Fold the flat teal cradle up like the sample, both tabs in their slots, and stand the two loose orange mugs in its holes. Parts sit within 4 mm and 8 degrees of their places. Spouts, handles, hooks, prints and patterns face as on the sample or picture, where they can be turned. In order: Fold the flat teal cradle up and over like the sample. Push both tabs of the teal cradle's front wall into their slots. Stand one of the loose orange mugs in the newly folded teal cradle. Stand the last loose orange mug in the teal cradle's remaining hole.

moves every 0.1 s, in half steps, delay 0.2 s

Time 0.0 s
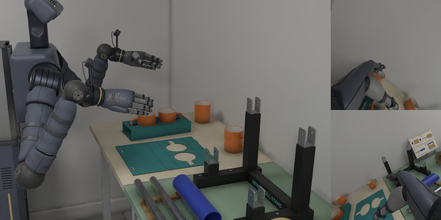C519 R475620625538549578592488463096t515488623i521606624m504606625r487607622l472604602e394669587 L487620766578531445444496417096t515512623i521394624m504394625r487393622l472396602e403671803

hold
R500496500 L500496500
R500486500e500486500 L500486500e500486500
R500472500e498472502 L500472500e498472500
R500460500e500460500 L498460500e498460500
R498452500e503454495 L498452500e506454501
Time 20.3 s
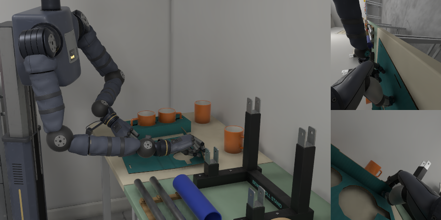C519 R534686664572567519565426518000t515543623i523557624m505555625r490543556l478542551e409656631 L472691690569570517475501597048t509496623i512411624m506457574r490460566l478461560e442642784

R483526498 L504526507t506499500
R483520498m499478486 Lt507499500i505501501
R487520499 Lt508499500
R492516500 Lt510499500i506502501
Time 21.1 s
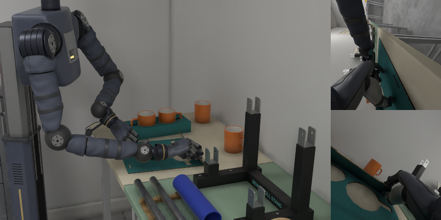C519 R532688663573566519564425517000t515544622i524557624m507556625r490543556l478542551e407657634 L472691691570570516475503597048t508496622i512410623m506457574r490460566l478461560e441642785

R490456502501500496500i496487494 Li509502502
R484446499503500495500 Lt514498500
R477438497503498495500 Lt513498500
R468436495503498493500 Li509502501
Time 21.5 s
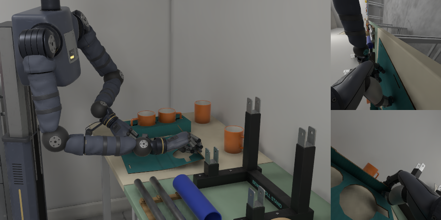C519 R531678663575563519561423516000t515544623i524556624m507555625r490543556l478542551e404657630 L472691690570569516475503597047t509496623i513410624m506457574r490460566l478461560e441642785

R459438492503500493500 Li509503501
R455442491502500491500 Lt513497500i510503501
R451448490502500491500
R446458489505500493500 L501528506t512497501
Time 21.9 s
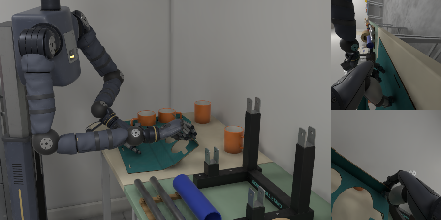C519 R523664661579559520557419515000t515544623i524556624m507555625r490543556l478542551e397656623 L472691691570569516475503597047t509496623i514410624m506457574r490460566l478461560e441642785

R444466487505498493500 Li509504502
R446472487503498493500 Lt511497501i509504502
R446476487503500493500
R446482487503500493500 Lt510496500
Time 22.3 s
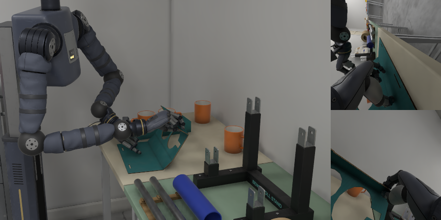C519 R512655658582553521551415514000t515543623i524555624m507555625r490543556l478542551e385655620 L472690690570569516475503597048t510496623i514411624m506457574r490460566l478461560e441642785

R446490487503500493500
R448496487503500493500 Lt509496500
R450500486503500493500
R452504488503500495500t505528485i497488495e441486531 Lt509496501
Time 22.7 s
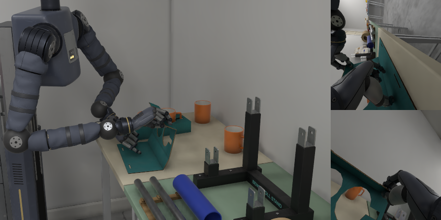C519 R500651655585548522546412512000t515543623i524555623m507554624r490543556l478542551e372653623 L472690691571569516475503597047t510496623i515410624m506457574r490460566l478461560e441642785

R457508489503500495500 Lt508496501
R459512488 Li510505501
R461516490502500498500
R463520490 Lt507495501
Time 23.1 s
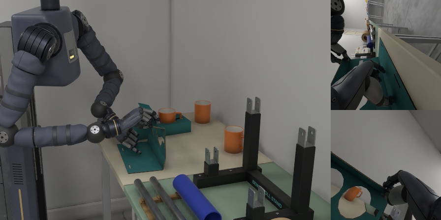C519 R490651653587543522542410511000t515542623i523555623m507555624r490543556l478542551e361650629 L472690691571569516475504597047t510496623i515410624m506457574r490460566l478461560e441642785

R463520490502500500500
R470520492500500500500 Lt506494501
R482520494500500502500 Lt506494500
R502524500 Lt505494500
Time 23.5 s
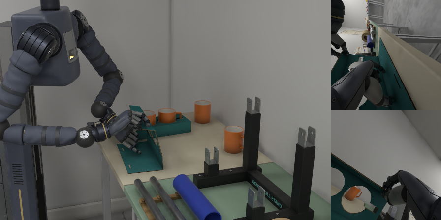C519 R482652651589540523538408511000t515542623i523554623m507555624r490543556l478542551e353646633 L472690691571569516474504597047t510496623i515410624m506457574r490460566l478461560e441642785

R519530504499500506500
R528542506498500511500
R530556506497500515500t504532482i497487494m498482491 Lt504495501
R530568506498500517500
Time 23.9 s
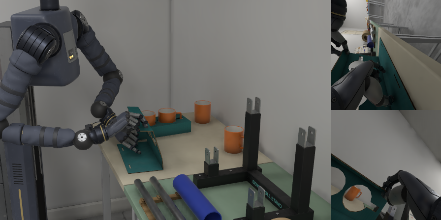C519 R482653651589539523537408511000t516543623i523556624m507557624r490543556l478542551e354647634 L472690691571569516474504597046t509494623i515410624m506457574r490460566l478461560e441642785

R530568506498500517500 Li510506501
R522540506 Lt504496500
R513522503
R515510503
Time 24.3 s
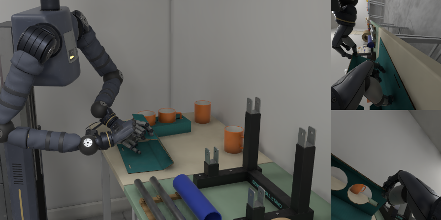C519 R487663652586545523543411512000t515543623i522556624m507557625r490543556l478542551e358649634 L472691690570569516474504597045t509494623i515411624m506457574r490460566l478461560e441642785

R524504505 Lt503497500
R537498508500500502500
R547494510500500500500 Lt503498500
R550494512500500500500
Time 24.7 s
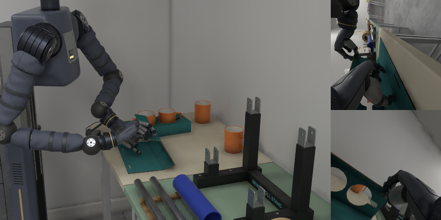C519 R490662653587545523543411512000t515544623i522556624m507556625r490543556l478542551e362651633 L472691690571569515475505597045t509493623i515411624m506457574r490460566l478461560e441642785

R550494512502500500500 Lt503499501
R552498513502500498500
R552500513502500498500
R543498511 Lt503498500
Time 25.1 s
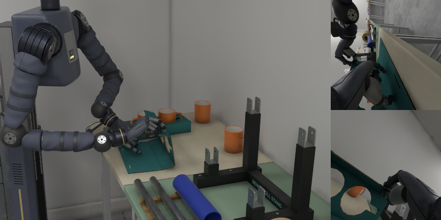C519 R500659655588542523541409511000t515544622i522556624m507556625r490543556l478542551e371654633 L472691690571569515475505597045t508493623i515411624m506457574r490460566l478461560e441642785

R532494507t504523488i499489496m498486493 Lt504498500
R515490503499500504500t501508497i500496499m499495498
R502488500t500499500i500501500m501500500
Rt500498500i500502499m501502499 Lt504498501
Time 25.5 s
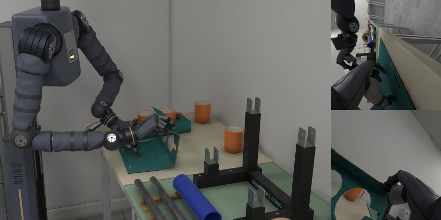C519 R507657657587543523541410511000t515544622i522557624m506557626r490543556l478542551e377655632 L472691690571569515475505597045t508494623i515411624m506457574r490460566l478461560e441642785

R502498500500500502500t500497500i499503499m501503499
Rt500496500i500504500m500504499 Lt504497501
Rt500484501i500513501m500512500r500498503l500498503 Li509505502
Rt501483501i501513501r500497504l500499503
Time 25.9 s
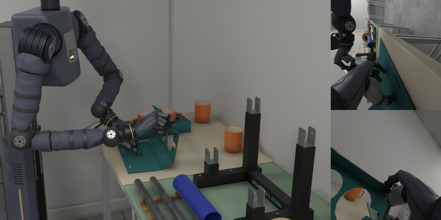C519 R506656657587544523542410511005t514540623i522561624m507560625r490543556l478542551e377655631 L472691690571569515475505597044t509493623i515411624m506457574r490460566l478461560e441642785

Rt501487501i501508501r500500505l501498506
R505504497t500494501i501500501r500499503l500499504
R507504496i501499500m499501500r500500502l500500503
R508504498t500499500i501499500r500500502l500500502 Lt504498500
